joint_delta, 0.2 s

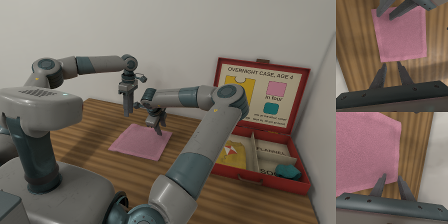R joints 121 23 -115 107 -97 70 3, 674 -91 52, 50 -6 -87, 86 -12 50, 42. L joints 117 16 -109 69 121 -92 -41, 682 95 107, -7 0 -100, -100 -1 7, 39. Torso joints 458. Base. Camera -207 -337 651, 85 21 -48, 27 -96 6

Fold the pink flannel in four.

R494500522431596520391500 B500500500
